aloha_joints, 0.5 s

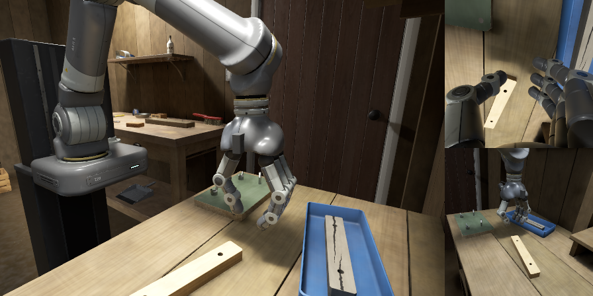R joints 8 24 10 98 -23 64 -17, 623 -1 85, 6 0 -100, 100 6 6, 40, tips 0 -33 175, 30 31 178, 0 31 178, -30 30 178. Torso joints 675. Camera 796 -390 310, -51 82 -25, 85 53 1
[0.146, 0.426, 0.181, 1.714, -0.394, 1.117, -0.297, 0.26, 0.000, -0.033, 0.175, 0.030, 0.031, 0.178, 0.000, 0.031, 0.178, -0.030, 0.030, 0.178, 0.675]

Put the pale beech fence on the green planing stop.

[0.267, 0.356, 0.088, 1.815, -0.333, 1.082, -0.247, 0.27, 0.000, -0.032, 0.175, 0.030, 0.030, 0.178, 0.000, 0.031, 0.178, -0.030, 0.029, 0.178, 0.675]
